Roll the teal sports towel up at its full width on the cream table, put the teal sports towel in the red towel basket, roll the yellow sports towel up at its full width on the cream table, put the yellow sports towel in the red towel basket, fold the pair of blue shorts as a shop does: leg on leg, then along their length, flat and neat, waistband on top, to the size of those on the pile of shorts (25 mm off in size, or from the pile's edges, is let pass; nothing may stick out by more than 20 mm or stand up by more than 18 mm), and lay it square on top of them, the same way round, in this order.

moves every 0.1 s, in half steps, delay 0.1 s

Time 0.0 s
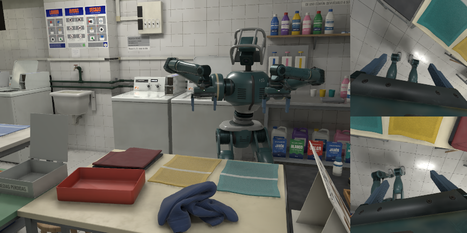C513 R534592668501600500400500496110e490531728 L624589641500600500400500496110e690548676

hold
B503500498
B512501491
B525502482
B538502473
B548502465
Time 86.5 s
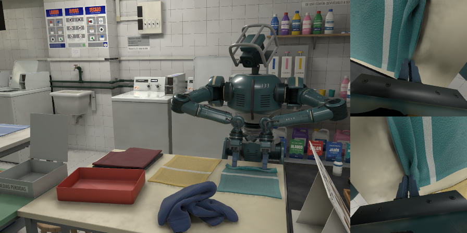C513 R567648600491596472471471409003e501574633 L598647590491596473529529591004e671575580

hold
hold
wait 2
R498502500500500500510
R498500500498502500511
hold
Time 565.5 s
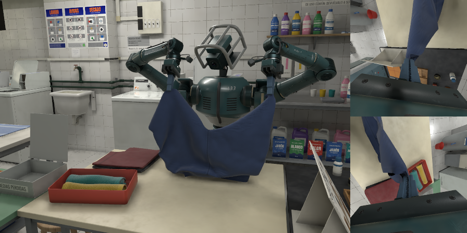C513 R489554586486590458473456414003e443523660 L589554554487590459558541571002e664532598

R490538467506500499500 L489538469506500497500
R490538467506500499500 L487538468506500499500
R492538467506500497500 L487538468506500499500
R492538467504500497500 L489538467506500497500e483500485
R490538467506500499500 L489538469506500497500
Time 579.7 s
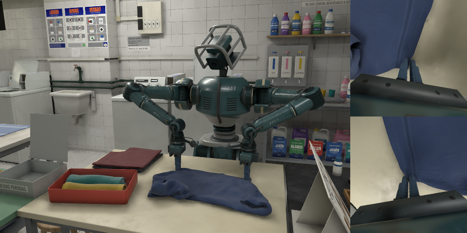C513 R498649598500600500470500405006e441558633 L573649568500600501542500591008e640560571

R499502496
hold
R500502498
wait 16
L500506498
L500508498
L500508500
hold
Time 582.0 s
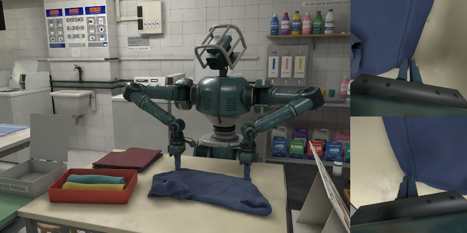C513 R498649598500600500470500405002e441558633 L572649568500600500542500591008e640560571

L500508500500500500500
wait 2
L500502498500500500505
L499498496500500500512
L499494494
L497490494500500500511
L497492496
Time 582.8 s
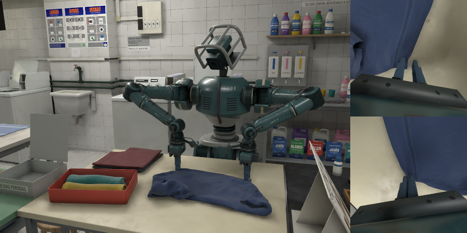C513 R498649598500600500470500405002e441558633 L572648567500600500542500591024e640560571

L497496496500500500507
L499498496
L499496496500500500506
L499496496
L497498494
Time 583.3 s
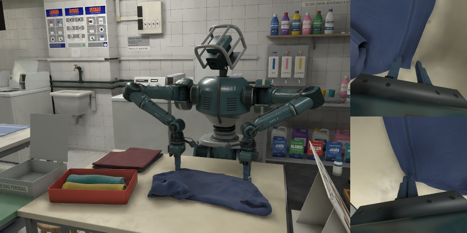C513 R498649597500600500470500405002e441558633 L572647566500600500542500591040e640559571

L499504496
L500510500
L500512500
L500512500
L500512500
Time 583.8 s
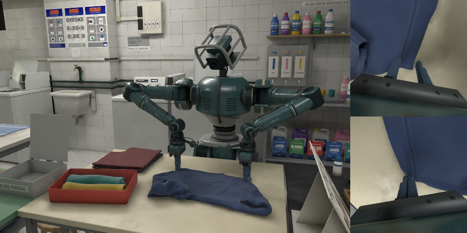C513 R498649598500600500470500405002e441558633 L572648566500600500542500591040e639560571

L500512500
hold
hold
L500508498502500498490
L499508496504500497481
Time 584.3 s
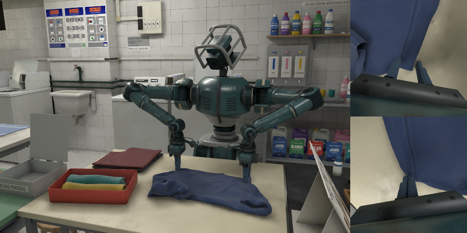C513 R498649598500600500470500405002e441558633 L572649566500600499542501591040e639561571

L499508494
L499508496504500499490
L499508496502500500490
L499508494502500500490
L499508494502500500491
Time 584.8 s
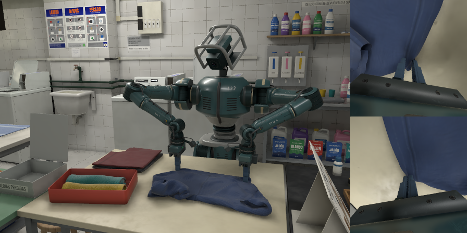C513 R498649598500600500470500405002e441558633 L571649564500600500542500591014e638561570

L499508496502500500494
L500508498502500500495
hold
hold
hold
L502508500500500498490
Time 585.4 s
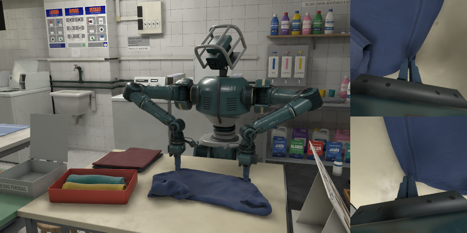C513 R498649598500600500470500405002e441558633 L570649563500600501542499591006e638561570

hold
L502508498500500500500
hold
hold
hold
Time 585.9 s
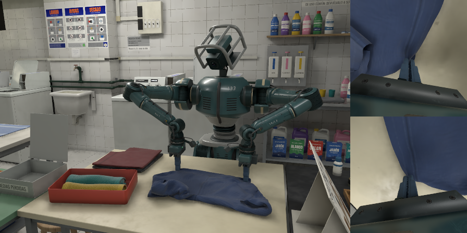C513 R498649598500600500470500405002e441558633 L570649563500600500542500591004e638561570

R500494498 L502500500
R499484496 L502492500
R499478494 L502484498e500486502
R499476494 L500478498
R496468490498502500500e503480504 L499470496498498500500
R495460483e501474506 L499462494498494500500
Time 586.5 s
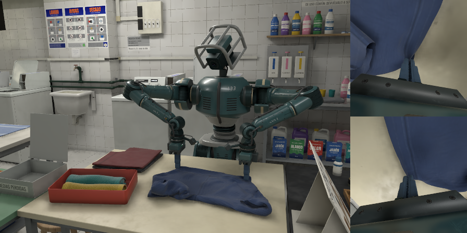C513 R498646597500600500470500405002e441556634 L571646563500600501542499591004e638559571

R495456481498500500500 L499456492498492500500
R495458481496498501500 L499458492498492500500
R495458483 L498458490498494500500
R495456483496500501500 L499458492498494500500
R495456481 L499456492496492503500
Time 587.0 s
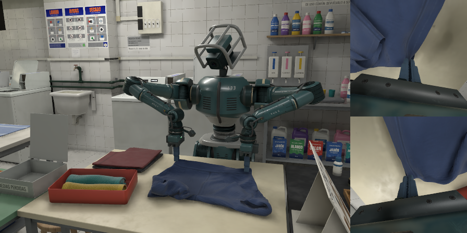C513 R497635592499600498470498405002e441551636 L570636561500600499537501593004e640554572

R494458479498500502500 L499458492496492503500
R495458481498500502500 L498456490498494500500
R495460483496500501500e503478508 L499460492498494500500
R496474488 L499474496
hold
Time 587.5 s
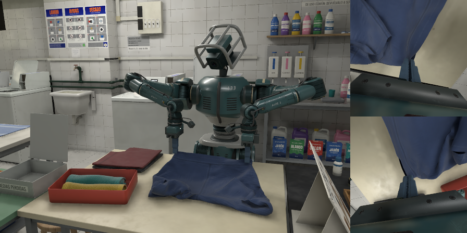C513 R495624587498600495469495405002e441546637 L570624559499600496531504595004e642550574

R500500500
hold
hold
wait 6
R496476490498500502500 L499476492498498500500e499482504
R493454483496500503500 L497454484494498501500
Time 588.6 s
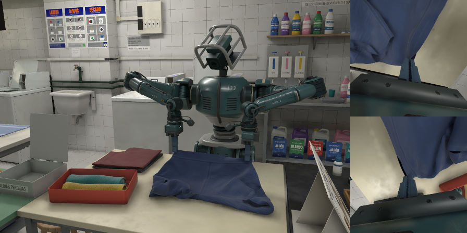C513 R495623587498600495469495405002e441545638 L570623559498600496530505595004e643549574

R492442479494500501500 L495442481494500501500
R492446479494500501500 L495444483494500501500
R492444477492500503500 L495442483494500501500
R492444477492500503500 L495442483494500503500
R492444477 L497444480494500503500
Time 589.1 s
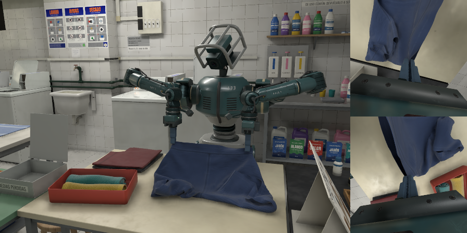C513 R493609581496599490469490405002e442541640 L569610554497600491530510595004e643544576

R492446479494498501500e507476507 L497444480492500501500e498474511
R492444479494500501500 L495444481492500501500
R490444479492500503500 L495442483494500501500
R492444477494500503500 L495444483494500501500
R492446477494500503500 L495444483494500501500
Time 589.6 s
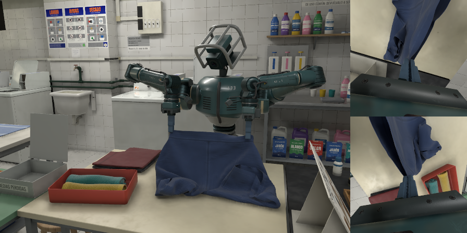C513 R491594575494599484470483406002e444534641 L568594549495599485530516594004e642537579

R490444479494500501500 L495444483492500503500
R491444481492500501500e511480506 L497444482492500503500e496478511
R493440485490500504500e512476508 L498440486492500501500e496474513
R496438490490500504500e510476511 L498436490490500502500e496474513
R497434494490500504500e508476511 L499434492490500504500
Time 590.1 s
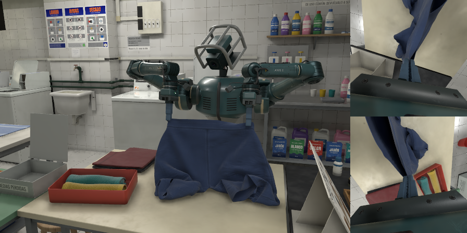C513 R489580570493598479470478407002e446531642 L567580545494598479530522593004e641533581

R497434494490500504500e510478511 L499434494490500504500
R499436494490500504500e510478511 L499436494490500502500
R497436494490500504500e510480511 L499436494488500502500
R497434494488500504500e510478511 L499434494488500504500
R497434494488500504500e512480510 L499436492488500504500
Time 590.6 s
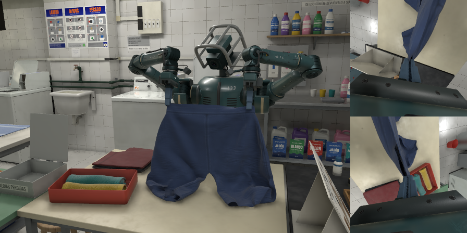C513 R488564569490595471471469409002e449525645 L566563544491595471529531591004e641527584

R497436494490500504500e513480508 L499434492490500504500
R497436494490500502500e513480508 L499436494490498502500
R497434494488500504500e513478508 L499434494488500502500
R497434496488500504500e515480508 L499436494488500504500
R500436502488500504500e514480510 L502436500488500504500
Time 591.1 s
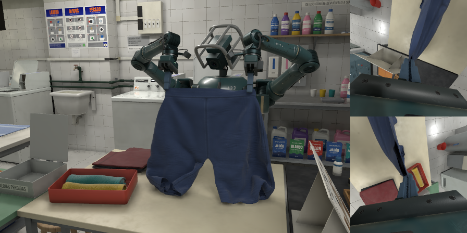C513 R488547567488592462472460413002e452519647 L566547542488592462528540588004e639522587

R501440508490500504500e512482512 L503440508490500504500
R502440512490500504500e512480514 L504440512490500502500
R504442512490500504500 L504440512488500502500
R504442512488500504500 L504440512488500504500
R502442514488500504500 L506440511488498504500
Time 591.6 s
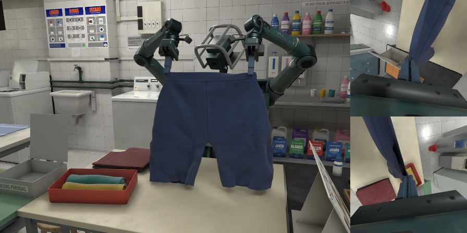C513 R488531568485588454473452416002e456514650 L566531543486588454527548583004e638517591

R502440514488500504500 L506442511490498504500
R502440512490500504500 L504440512490500502500
R504440512490500504500e520478513 L504442512490500502500e493478521
R504444512490500504500e519480515 L504444510488500504500e493478521
R502464510e512488510 L503464508
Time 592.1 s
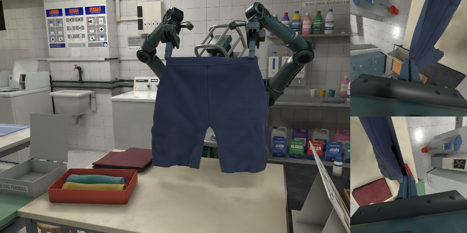C513 R489514572482582446475443422002e460509653 L567514547483582446525557579004e636511597

R501486504496500501500 L502486502
hold
hold
hold
hold
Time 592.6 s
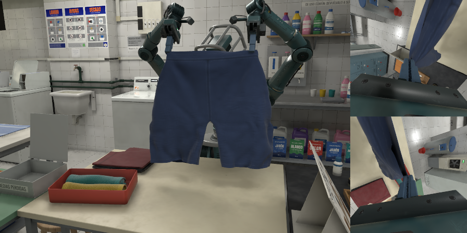C513 R490511572482581444476441423002e461508654 L568511547482581444524559577004e636511597

hold
hold
hold
hold
hold
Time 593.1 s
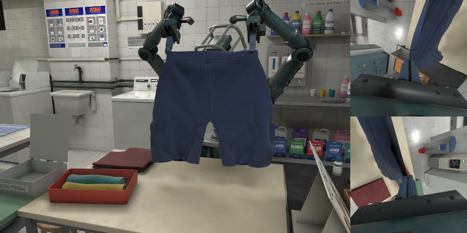C513 R490511572482581444476441423002e461508654 L568511547482581444524559577004e636511597

hold
hold
hold
hold
hold
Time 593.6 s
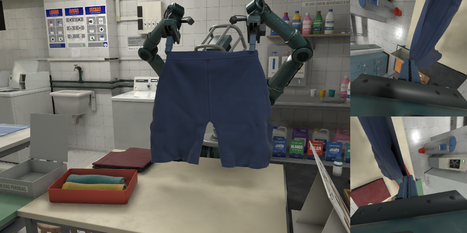C513 R490511572482581444476441423002e461508654 L568511547482581444524559577004e636511597

hold
hold
hold
hold
hold
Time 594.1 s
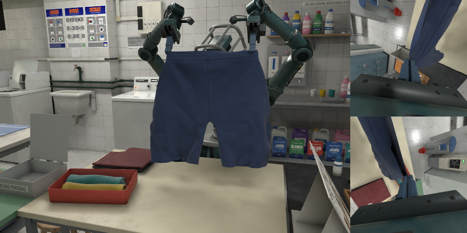C513 R490511572482581444476441423002e461508654 L568511547482581444524559577004e636511597

hold
hold
hold
hold
hold
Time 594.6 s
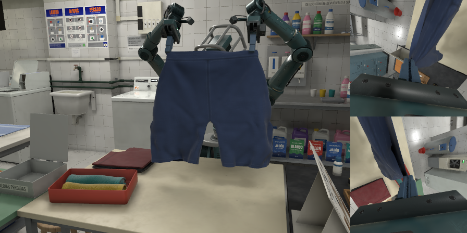C513 R490511572482581444476441423002e461508654 L568511547482581444524559577004e636511597

hold
hold
hold
hold
hold
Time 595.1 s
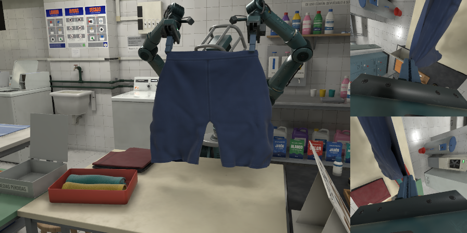C513 R490511572482581444476441423002e461508654 L568511547482581444524559577004e636511597

hold
hold
hold
hold
hold
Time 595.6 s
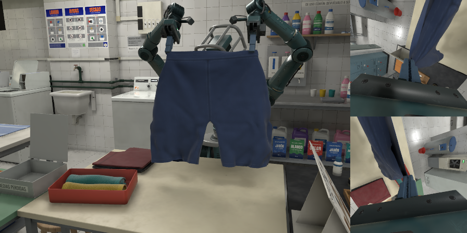C513 R490511572482581444476441423002e461508654 L568511547482581444524559577004e636511597

hold
hold
hold
hold
hold
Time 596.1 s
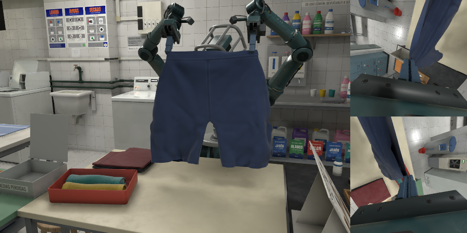C513 R490511572482581444476441423002e461508654 L568511547482581444524559577004e636511597

hold
hold
hold
hold
hold
B496501500
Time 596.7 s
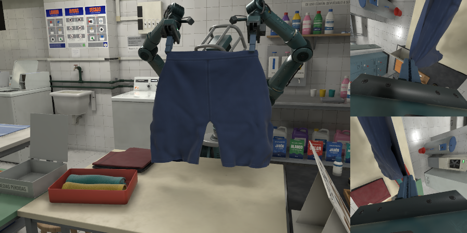C513 R490511572482581444476441423002e461508654 L568511547482581444524559577004e636511597

B483503501
R500498502 B467505501
B456506502
B455506502
L500498502 B464505501
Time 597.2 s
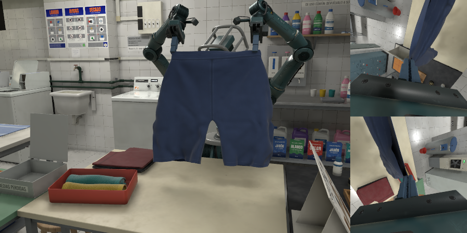C513 R496511585482581444476441423002e466509664 L575511560482581444524559577004e641511608

B480503500
hold
hold
hold
hold
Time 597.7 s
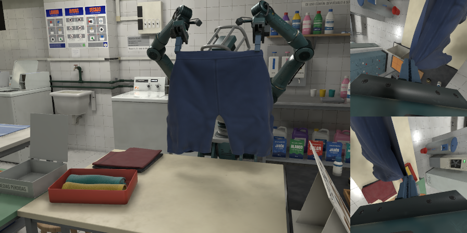C513 R499511591482581444476441423002e470509673 L577511566482581444524558578004e646511617

hold
hold
hold
R500500500 L500500500
hold
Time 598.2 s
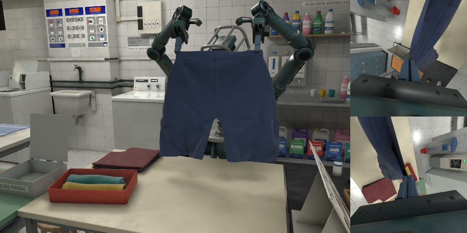C513 R499511591482581444476441423002e470509672 L578511566482581444524559577004e645511617

hold
hold
hold
hold
hold
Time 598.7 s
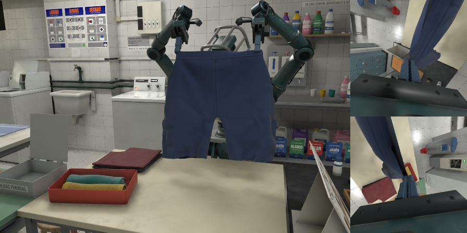C513 R499511591482581444476441423002e470509672 L578511566482581444524559577004e645511617

hold
hold
hold
hold
hold
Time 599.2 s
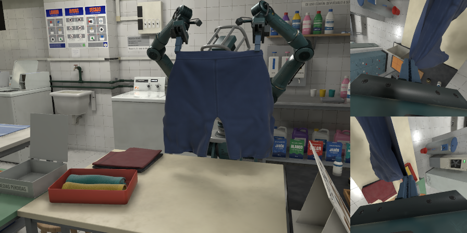C513 R499511591482581444476441423002e470509672 L578511566482581444524559577004e645511617

hold
hold
hold
hold
hold
